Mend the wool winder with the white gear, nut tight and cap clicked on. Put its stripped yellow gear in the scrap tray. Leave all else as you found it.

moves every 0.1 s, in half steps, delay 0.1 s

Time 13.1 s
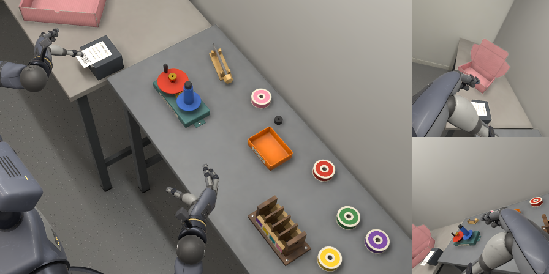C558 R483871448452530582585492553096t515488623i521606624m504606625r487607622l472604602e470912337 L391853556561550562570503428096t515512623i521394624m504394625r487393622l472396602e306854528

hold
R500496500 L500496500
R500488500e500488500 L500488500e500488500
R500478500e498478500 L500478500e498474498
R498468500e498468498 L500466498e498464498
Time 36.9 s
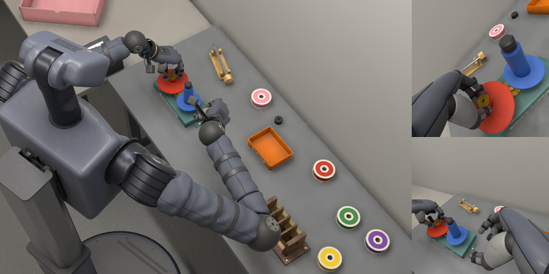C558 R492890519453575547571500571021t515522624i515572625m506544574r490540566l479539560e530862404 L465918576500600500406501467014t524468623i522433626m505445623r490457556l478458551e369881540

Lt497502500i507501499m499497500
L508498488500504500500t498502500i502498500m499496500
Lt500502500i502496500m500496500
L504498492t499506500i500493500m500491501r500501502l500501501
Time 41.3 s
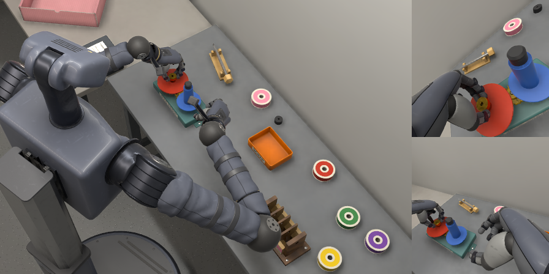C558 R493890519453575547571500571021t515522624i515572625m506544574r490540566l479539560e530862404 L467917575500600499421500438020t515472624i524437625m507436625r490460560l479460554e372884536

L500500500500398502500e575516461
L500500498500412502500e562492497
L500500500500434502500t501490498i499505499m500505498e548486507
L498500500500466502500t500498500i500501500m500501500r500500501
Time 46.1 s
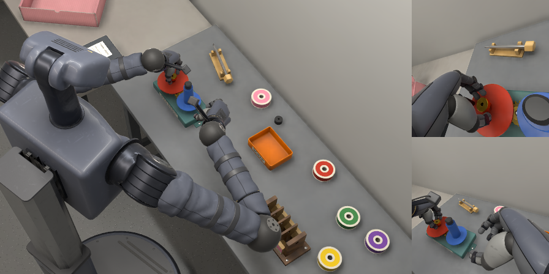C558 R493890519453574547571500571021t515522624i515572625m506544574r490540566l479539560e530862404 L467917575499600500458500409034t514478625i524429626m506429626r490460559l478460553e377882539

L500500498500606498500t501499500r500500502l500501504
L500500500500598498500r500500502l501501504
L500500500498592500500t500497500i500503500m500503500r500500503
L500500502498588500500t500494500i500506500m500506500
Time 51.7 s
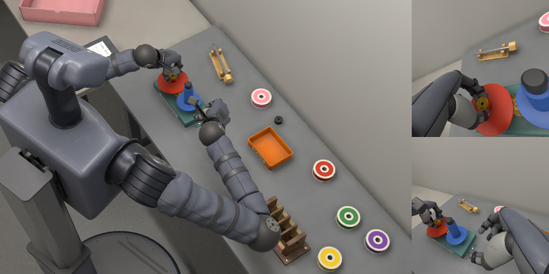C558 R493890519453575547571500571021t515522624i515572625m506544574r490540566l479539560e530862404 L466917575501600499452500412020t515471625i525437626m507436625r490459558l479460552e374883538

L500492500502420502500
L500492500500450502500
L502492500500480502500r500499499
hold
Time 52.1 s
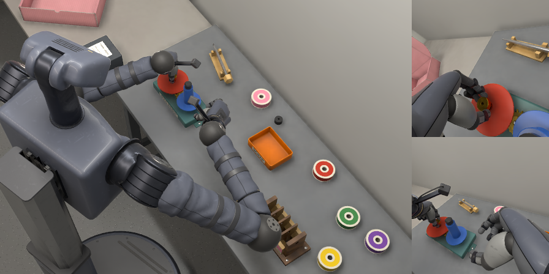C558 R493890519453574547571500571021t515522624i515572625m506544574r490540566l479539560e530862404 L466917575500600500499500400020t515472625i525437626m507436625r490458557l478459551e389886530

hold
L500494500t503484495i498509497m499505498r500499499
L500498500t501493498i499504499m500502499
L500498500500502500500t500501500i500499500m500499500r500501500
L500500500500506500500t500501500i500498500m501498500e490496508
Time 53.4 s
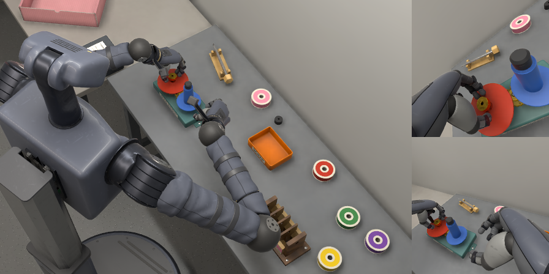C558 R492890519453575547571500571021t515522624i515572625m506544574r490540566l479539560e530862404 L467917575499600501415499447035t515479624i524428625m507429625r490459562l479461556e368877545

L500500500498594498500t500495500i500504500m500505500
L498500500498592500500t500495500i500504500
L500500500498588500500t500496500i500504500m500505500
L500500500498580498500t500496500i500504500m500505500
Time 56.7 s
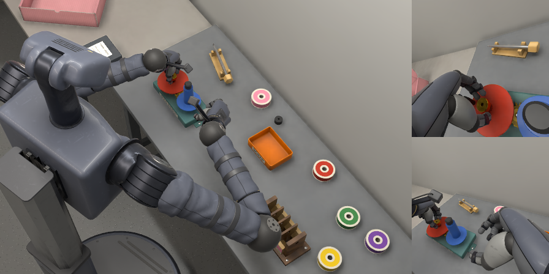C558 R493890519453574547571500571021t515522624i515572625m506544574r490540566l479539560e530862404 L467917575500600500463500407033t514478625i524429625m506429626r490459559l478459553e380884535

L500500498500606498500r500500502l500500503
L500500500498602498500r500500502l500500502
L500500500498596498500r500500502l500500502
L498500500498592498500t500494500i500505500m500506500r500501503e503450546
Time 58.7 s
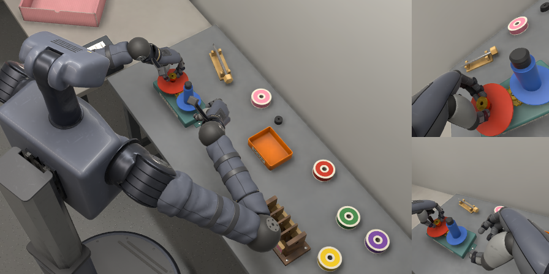C558 R492890519453575547571500571021t515522624i515572625m506544574r490540566l479539560e530862404 L466917575500600499425500433020t515471624i524435625m507436625r491460558l479459553e370879542

L500494502500400502500
L500492502500414502500
L500492500502444502500r500499499l500499499
L500492500502476500500
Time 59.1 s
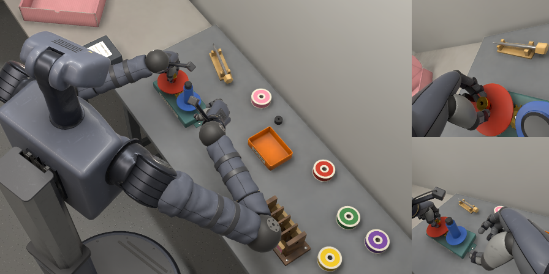C558 R493890519453574547571500571021t515522624i515572625m506544574r490540566l479539560e530862404 L467917575500600499489499401020t515471624i524435625m506436625r490459557l478459552e386886532

L500492502500494500500
hold
Lm500507497r500499500
L500494500t501492498i500503499m500503499
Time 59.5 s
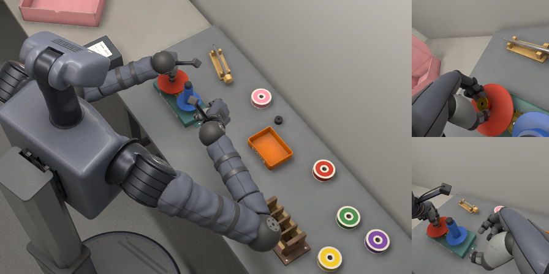C558 R493890519453574547571500571021t515522624i515572625m506544574r490540566l479539560e530862404 L467917575500600500500500400020t515471624i524436625m506436625r490458556l478458551e389886530

L500496500t500501500i500499500m500499500r500501500
L500498500500502500500t500501500i500498500m500498500r500501500
L500500500t500502500i500497500m500497500
L498504500500520502500t500503500i500496500m500496500e478496514
L498504500500550502500t500504500i500496500m500495500r500501502l500502502
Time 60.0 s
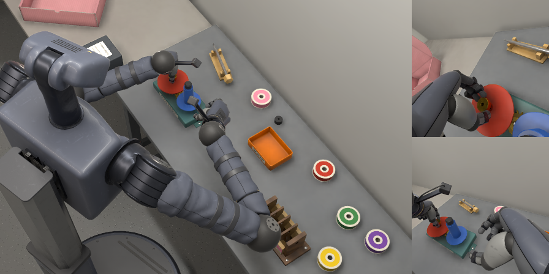C558 R493890519453574547571500571021t515522624i515572625m506544574r490540566l479539560e530862404 L467916575500600500497500400026t515474624i524433625m506433625r490458556l478458551e388886532

L498502500498576500500r500501506l500501503
L498502498498594500500i500498501l501502506
L498500498500604500500e421462553
L500500498500608498500i500499500r500500502l500500503
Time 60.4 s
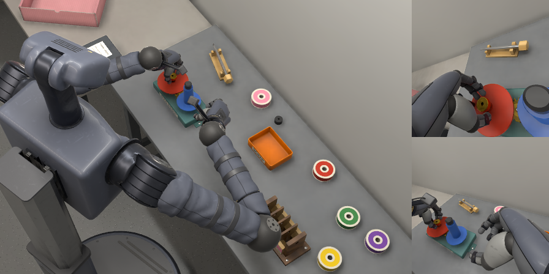C558 R493890519453574547571500571021t515522624i515572625m506544574r490540566l479539560e530862404 L467917575499600500441500419033t515478624i524429625m506429625r490460562l478460556e372881541

L500500500498604498500r500500502l500500502
L500500502498596498500r500500502
L500498502498592498500t500494500i500505500m500505500r500500503l501501502
L500498500498592500500i500504500
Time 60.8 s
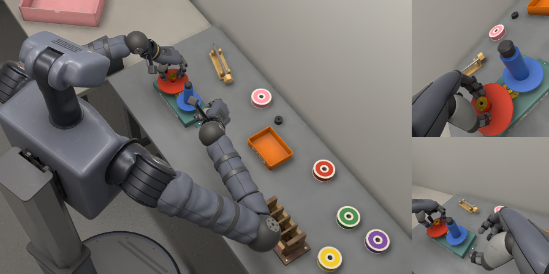C558 R493890519453574547571500571021t515522624i515572625m506544574r490540566l479539560e530862404 L466917575499600500402499483034t515478624i524429625m506429625r490460564l478460558e367870551

L500498500498592500500i500504500m500505500
L502500500498584498500t500495500i500505500m500505500
L502500498500572498500m500501500
L500498498500544500500t500499500i499500500m500501500
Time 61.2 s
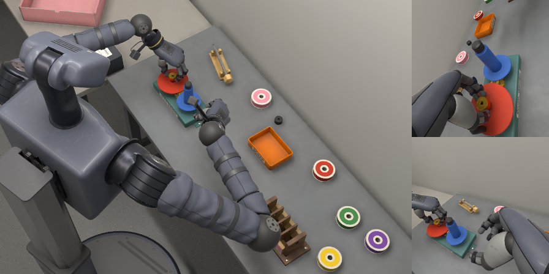C558 R493890519453575547571500571021t515522624i515572625m506544574r490540566l479539560e530862404 L467917575500600500408500540023t515472625i524434625m506435626r490460566l479461559e374865555

L500500500500510500500t500493498i499502499m500503499r500500499
L500500500500470500500t501486495i499505498m500507497r500500497l500500498
L498500500500440500500t501481494i499508498m500508497
L500500498500422500500m500508497r500500497l501500497e446528479
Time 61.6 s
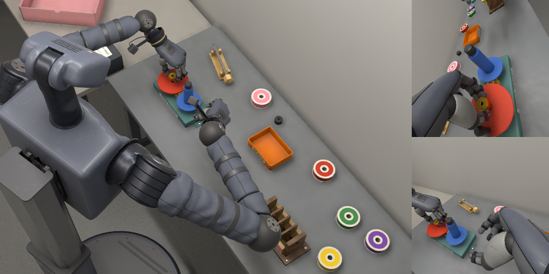C558 R493890519453574547571500571021t515522624i515572625m506544574r490540566l479539560e530862404 L467917575500600500412500548021t515472624i523435625m506436625r490460565l479461559e377865555

L500500500500412500500t502483495r500500497
L500498500500408500500r500500497l501499497e466532469
L500500500500408500500r500500497
L502500498500404500500
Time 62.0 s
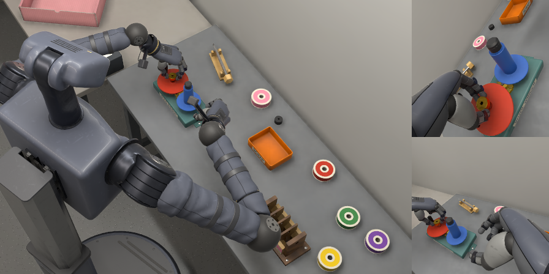C558 R493890519453574547571500571021t515522624i515572625m506544574r490540566l479539560e530862404 L466917575500600500401499487020t515471624i523435625m506436625r490460561l480461555e367871550

L502500500502398500500r500499497l500500498
L500500500502394500500
L500496500500392500500
L502496500500398502500r499499498l500499499
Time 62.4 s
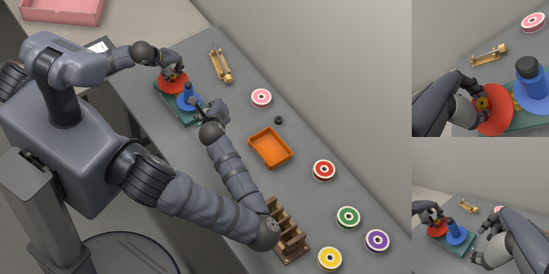C558 R493890519453575547571500571021t515522624i515572625m506544574r490540566l479539560e530862404 L466917575501600500445500416020t515471624i523435625m506436625r491459558l479460553e376883537

L502496500500412502500
L500496500500438502500
L500496500500470502500r500498499l500499499
hold
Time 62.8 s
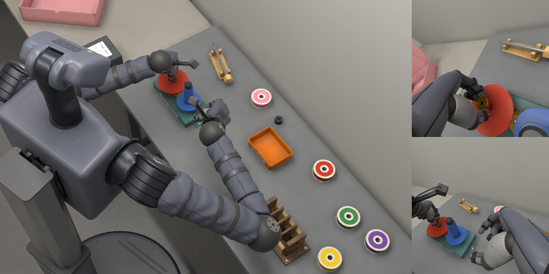C558 R493890519453574547571500571021t515522624i515572625m506544574r490540566l479539560e530862404 L467916575501600500498500400020t515471624i523435625m506436625r490458556l479459552e389886531

hold
hold
hold
L500494500
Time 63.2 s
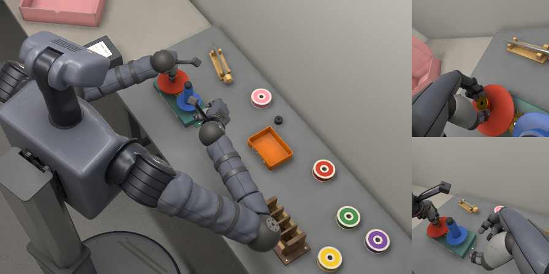C558 R493890519453574547571500571021t515522624i515572625m506544574r490540566l479539560e530862404 L467916575500600500500500400020t515471624i523435625m506436625r490457556l478458551e389886531

L500490500
L500490500
L500492500
hold
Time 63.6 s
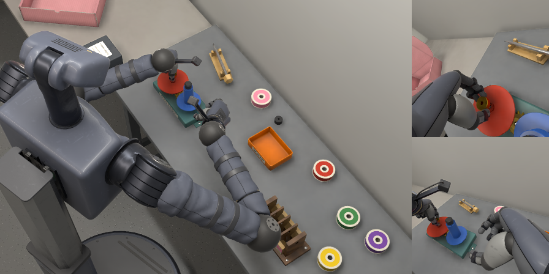C558 R493890519453574547571500571021t515522624i515572625m506544574r490540566l479539560e530862404 L467914575500600500500500400020t515471624i523435625m506436625r490457556l478458551e390885531

hold
hold
R496498508500504500500 L494498496500506500500
R490498520500510500500 L488498492500516500500
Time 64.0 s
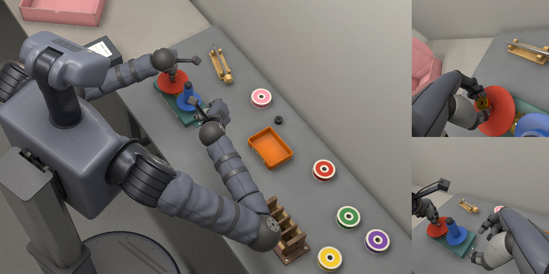C558 R492890519453574548572500570021t515522624i515572625m506544574r490540566l479539560e529862405 L466913575500600500498500400020t515471624i523435625m506436625r490457556l478458551e389885531

R479496538500520500500 L480498486500530500500
R471494556500528500500 L472500480500544500500e432500515
R463490569500534500500 L466500475500554500500e418494519
R459490577500538500500 L464498473500558500500e412488519
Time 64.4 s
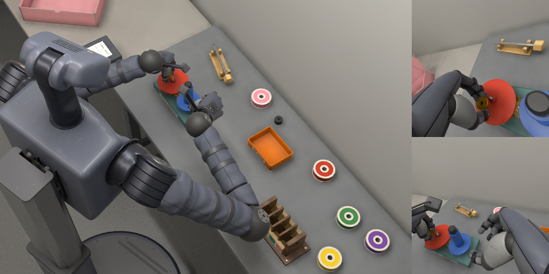C558 R487889531463574556584500555021t515522624i515572625m506544574r490540566l479539560e521874421 L461913570500600500467500405020t515471624i523435625m506436625r490457556l478458551e375885534

R461490571500536500500 L464498471498560500500
R467492559500532500500 L464500471498560500500t500484495
R477494542500522500500e457512567 L468500473500558500500
R486496524500514500500 L472502476500558500500
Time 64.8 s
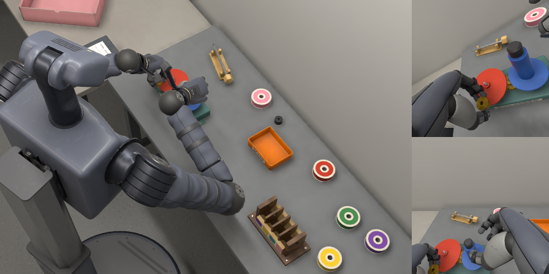C558 R481887544476574563594501535021t515522624i515572625m506544574r490540566l479539560e510881438 L454913565500600500433500426020t515471624i523435625m506436625r490457556l478458551e361882537

R496498510 L474506478498560500500
L476510480498560500500
R500500500 L474522480498560498500
L472538480498558498500
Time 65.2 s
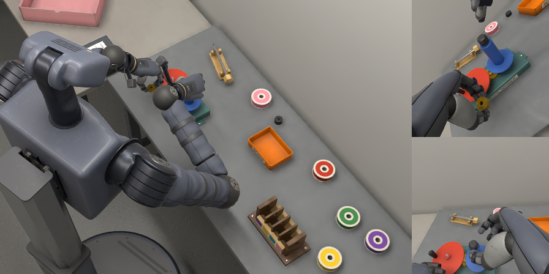C558 R480887546479574564595501531021t515522624i515572625m506544574r490540566l479539560e506881444 L448916559500600500405500469020t514471624i523435625m506436625r490457556l478458551e345872543

L480558486500556500500
L492568496500552500500
L500560500500540500500
L502544500500524500500
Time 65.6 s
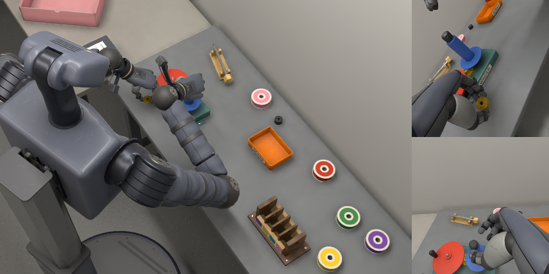C558 R480887546479574563595501531021t515522624i515572625m506544574r490540566l479539560e506881444 L445928558500600500400500503020t514471624i523435625m506436625r490457556l478458551e344869545

L500530500500512500500
L500520500
L500510498
Lt501488497i500506499m500507498
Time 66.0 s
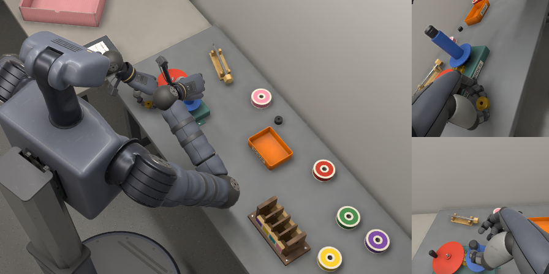C558 R480887546478574563595501531021t515522624i515572625m506544574r490540566l479539560e506881444 L445934558500600500401500511020t514471624i523435625m506436625r490457556l478458551e346870545

L500500500t500496499i500502499m500502499
Lt500501500i500499500m500499500
Lt500502500i499498500m500498500
Lt500503500i499496500m500497500
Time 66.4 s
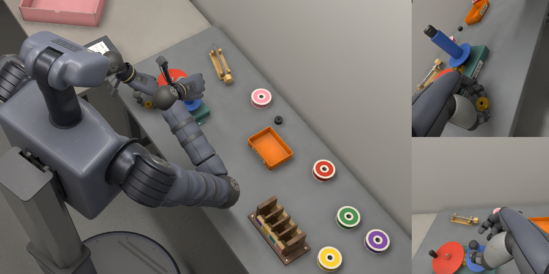C558 R480887546478574563595501531021t515522624i515572625m506544574r490540566l479539560e506881444 L445934558500600500401500511024t514473624i524434625m506434626r490457556l478458551e346870545

Lt500504500i500495500m500496500
Lt501505500i500495500m500494500r500502504l500502504
Ll500501503
R500502500 Li500499500m500498500r500502507l501502506
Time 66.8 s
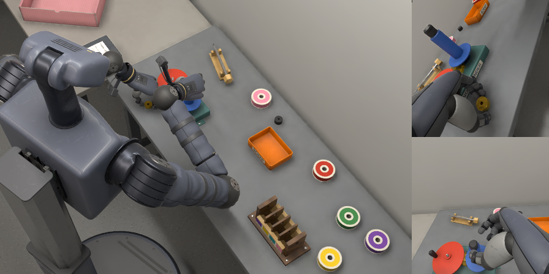C558 R480887546478574563595501531021t515522624i515572625m506544574r490540566l479539560e506881444 L445934558500600500401500511034t515478624i523428625m506428626r490459559l478460554e346870545

R502508504 L500490500500502500500r500500504
R502518508 L500478502500504500500r500500504l501501504
R504534514500500498500 L502460512500510500500l500500502
R506548520 L504444522500518500500r500500502
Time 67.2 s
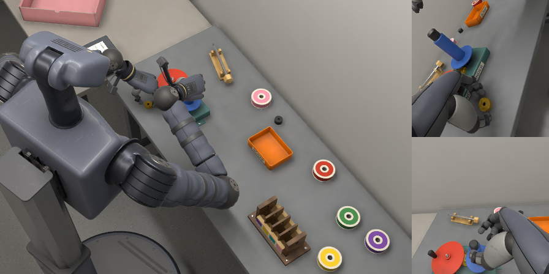C558 R480890547479574564595500531021t515522624i515572625m506544574r490540566l479539560e506882444 L445931558500600500401500513035t515478624i523428625m506428626r490459564l479461558e346869545

R506546522e494504500 L507430536500528500500l500500501
R504536518e496502502 L509424546500534500500r500501501
R502526512e496502502 L509422552500536500500r500501501
R498520508t500504500i500498500 L509422550498536500500
